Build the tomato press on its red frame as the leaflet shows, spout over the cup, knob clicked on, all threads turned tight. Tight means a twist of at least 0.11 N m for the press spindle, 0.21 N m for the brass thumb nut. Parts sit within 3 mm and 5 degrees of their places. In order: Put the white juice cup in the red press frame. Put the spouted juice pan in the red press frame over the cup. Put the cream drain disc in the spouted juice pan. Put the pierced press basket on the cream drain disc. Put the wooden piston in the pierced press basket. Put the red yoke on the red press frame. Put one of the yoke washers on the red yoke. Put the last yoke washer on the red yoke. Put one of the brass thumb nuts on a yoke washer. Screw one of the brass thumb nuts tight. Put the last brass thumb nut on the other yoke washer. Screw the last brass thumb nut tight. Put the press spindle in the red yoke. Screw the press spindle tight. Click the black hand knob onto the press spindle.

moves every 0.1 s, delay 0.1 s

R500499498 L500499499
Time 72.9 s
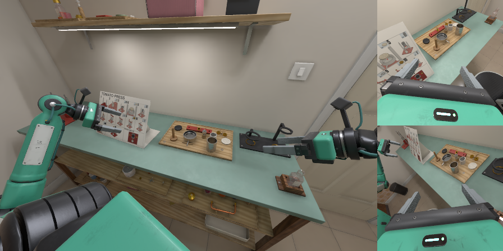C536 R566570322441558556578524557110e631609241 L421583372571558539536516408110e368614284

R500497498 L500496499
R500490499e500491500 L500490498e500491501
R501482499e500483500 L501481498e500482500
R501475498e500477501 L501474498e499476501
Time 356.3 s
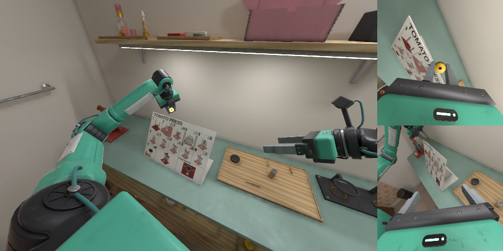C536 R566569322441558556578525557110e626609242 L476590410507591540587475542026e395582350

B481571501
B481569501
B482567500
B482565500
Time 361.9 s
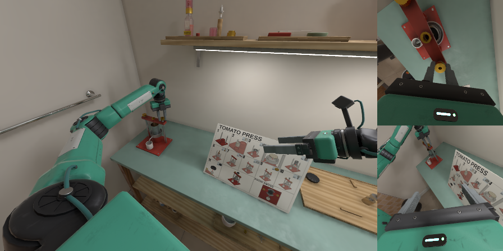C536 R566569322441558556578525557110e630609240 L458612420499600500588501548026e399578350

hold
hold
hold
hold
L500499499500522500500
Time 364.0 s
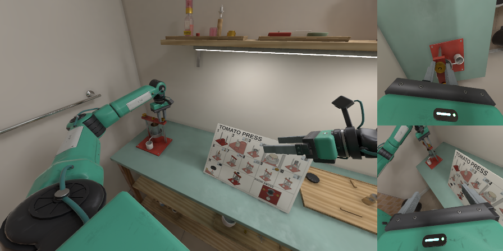C536 R566569322441558556578525557110e630609240 L458613420500600500415500448025e398575350

L500499498500551500510
L500499498500532500509
L500499498500512500500
hold
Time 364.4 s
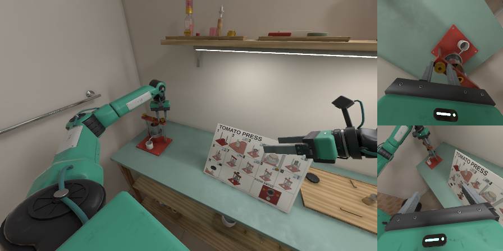C536 R566569322441558556578524557110e630609241 L458613420500600500400500494034e398574350

L501498499500496500500
L501498499500477500500
L500499499500456500500
L500499499500445500500
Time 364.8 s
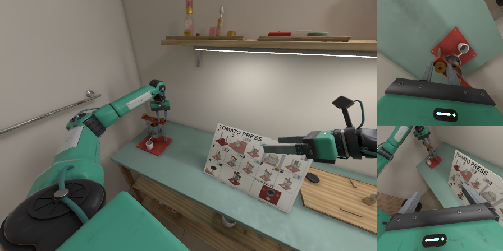C536 R566569322441558556578525557110e630609240 L458613420500600500407500463034e398575350

L500499498500442500500
L500498498500442500500
L500498498500443500500
L501499499500443500500
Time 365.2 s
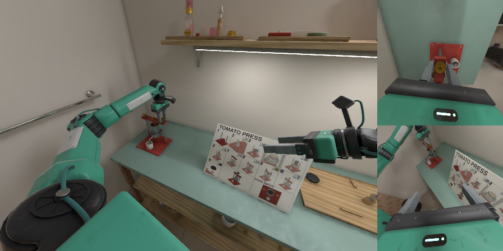C536 R566569322441558556578524557110e630609241 L458613420500600500466500406034e398576350

L501499499500443500500
L500498499500443500500
L500498498500443500500
L500499498500442500500
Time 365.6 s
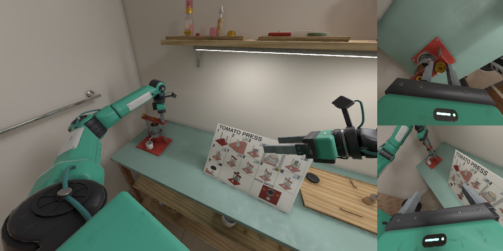C536 R566569322441558556578525557110e630609240 L458613420500600500547499412034e399577350

L500499498500442500500e502501501
L500499499500443500500
L500498499500443500500
L501498498500443500500
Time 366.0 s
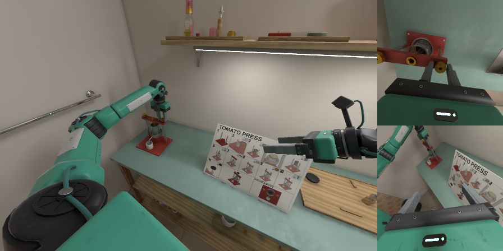C536 R566569322441558556578524557110e630609240 L458613420501600500597499476034e399577350

L501498498500443501500
L500499499500443501500
L500499499500442500500
L500499498500442500500
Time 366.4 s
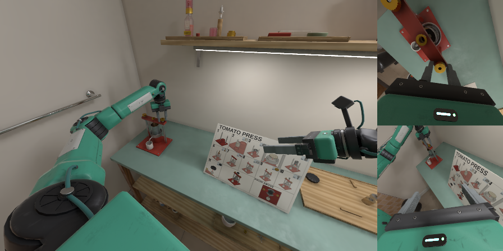C536 R566569322441558556578525557110e630609240 L458613420500600500583500556034e399579350

L500498498500443500500
L500498498500443500500
L500499499500447500500
L500499499500466500500
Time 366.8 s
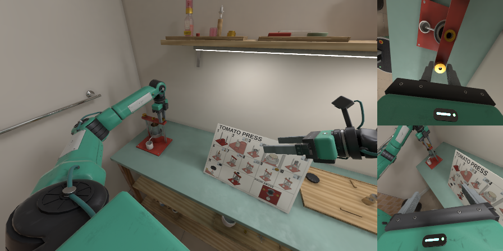C536 R566569322441558556578524557110e630609240 L458613420500600500516500599034e400580350

L501499499500487500500
hold
L500498498500500500500
hold
L500498498500500500481
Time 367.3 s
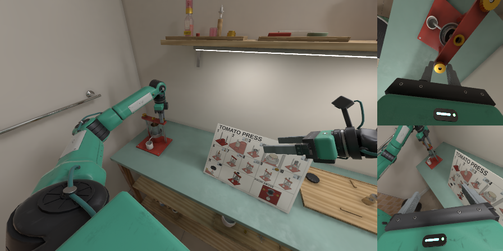C536 R566569322441558556578525557110e630609240 L458613420500600500504500600034e400580350

hold
hold
hold
L500499499500504500500
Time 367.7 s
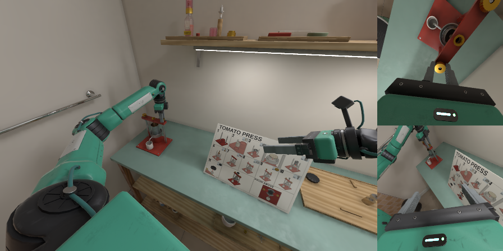C536 R566569322441558556578524557110e630609240 L458613420500600500504500600026e400580350

L500499499500523500500
L500499499501544500500
L500499498501555500500
L500499498500557500500
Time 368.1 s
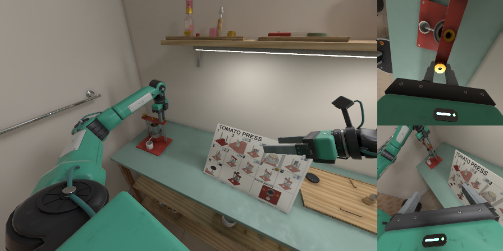C536 R566569322441558556578525557110e630609240 L458613420500600500554500584026e400580350

L500499498500557500500
L500499498500557500500
L500499498500558500500
L500499498500558500500
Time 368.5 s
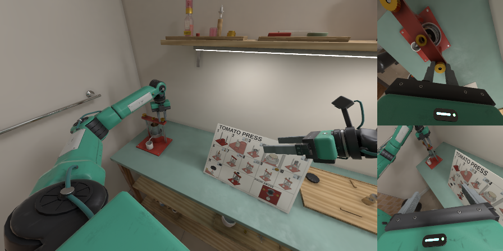C536 R566569322441558556578525557110e630609240 L458613420500600500599500516026e399578350

L500499498500557500500
L500499498500557500500
L500499498500557500500
L500499498500557500500
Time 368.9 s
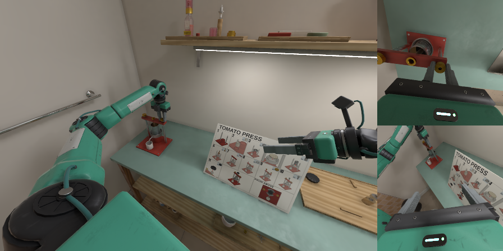C536 R566569322441558556578525557110e630609240 L458613420500600500578500437026e399577350

L500499498500557500500
L500499498500557500500
L500499498500557500500
L500499498500558500500
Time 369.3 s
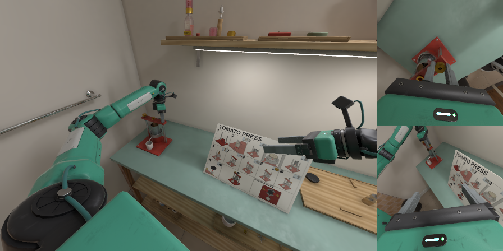C536 R566569322441558556578525557110e630609240 L458613420500600500506500400026e399576350

L500499498500558500500
L500499499500557500500
L500499499500557500500
L500499499500557500500
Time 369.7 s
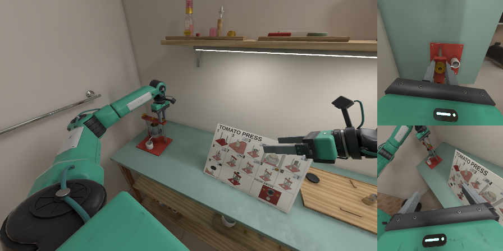C536 R566569322441558556578524557110e630609241 L458613420500600500430500429026e398575350

L500499499500557500500
L500499499500554500510
L500499499500534500508
L500499499500513500500
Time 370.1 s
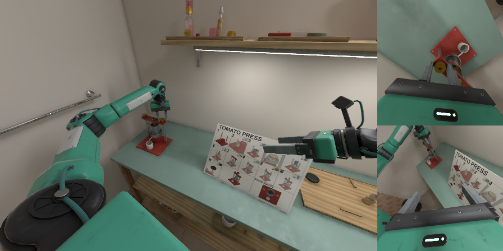C536 R566569322441558556578525557110e630609240 L458613420500600500400500491034e398575350

hold
L500498498500496500500
L500498498500476500500
L500498498500455500500
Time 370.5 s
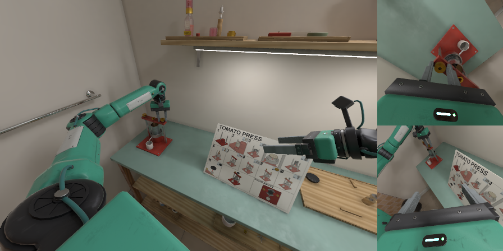C536 R566569322441558556578524557110e630609240 L458613420500600500402500479034e398575350

L501499498500445500500
L501499499500443500500
L500499499500443500500
L500499498500443500500e502498502
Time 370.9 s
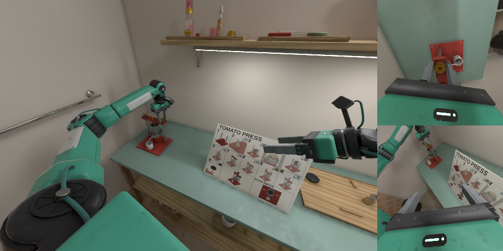C536 R566569322441558556578525557110e630609240 L458613420500600500448500415034e399576350

L500498498500443500500
L500498499500443500500
L500499499500443500500
L501499498500442500500
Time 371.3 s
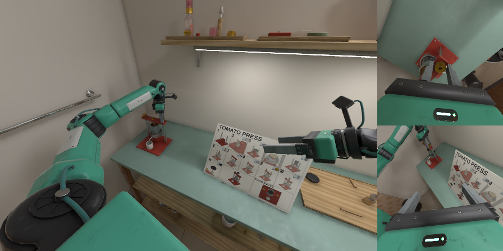C536 R566569322441558556578525557110e630609241 L458613420500600499528499404034e398575350

L501498498500442500500
L500498498500443500500
L500498499500443501500
L500499499500443501500
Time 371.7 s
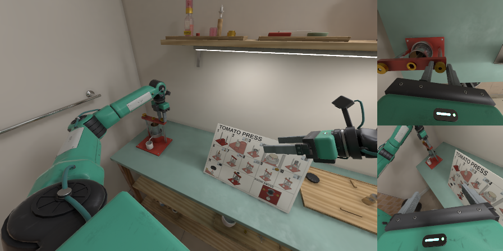C536 R566569322441558556578524557110e631609241 L458613420500600500590500457034e399576350

L501499498500443500500
L500499498500443500500
L500498498500442500500
L500498499500442500500
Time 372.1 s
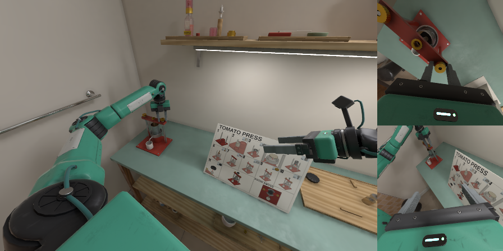C536 R566569322441558556578524557110e630609241 L458613420500600500592500539034e399578350

L500498499500443500500
L500499499500443500500
L500499498500443501500
L500499498500446500500
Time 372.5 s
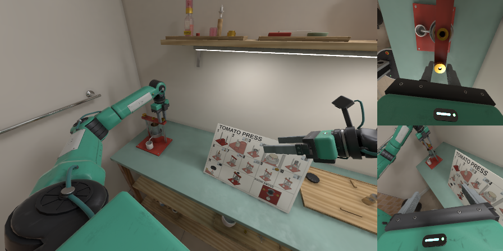C536 R566569322441558556578524557110e630609240 L458613420500600500533500594034e400579350

L500499498500466500500
L500499499500487500500
hold
hold
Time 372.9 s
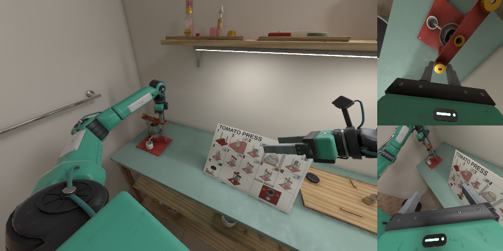C536 R566569322441558556578525557110e630609240 L458613420500600500503500600034e400580350

L501498498500501500481
hold
L500498498500500500500
hold
L500499499500504500500
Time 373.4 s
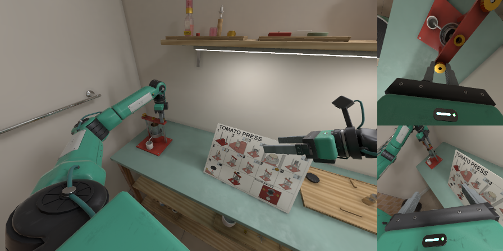C536 R566569322441558556578525557110e630609240 L458613420500600500503500600027e400580350

L500499499500523500500
L500499499500544500500
L500499499500555500500
L500499498501557500500
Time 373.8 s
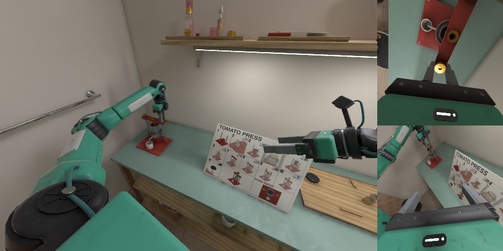C536 R566569322441558556578524557110e630609241 L458613420500600500545500590027e400579350

L500499498501557500500
L500499498500557500500
L500499498500558500500
L500499498500558500500
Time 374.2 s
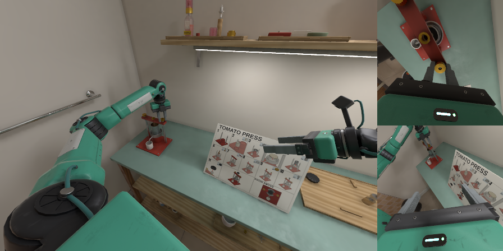C536 R566569322441558556578525557110e630609240 L458613420500600500596500527027e399578350

L500499498500557500500
L500499498500557500500
L500499498500557500500
L500499498500558500500
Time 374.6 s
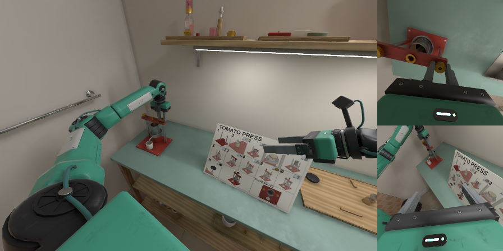C536 R566569322441558556578525557110e630609240 L458613420500600500584500447027e399577350

L500499498500558500500
L500499499500557500500
L500499499500557500500
L500499499500557500500
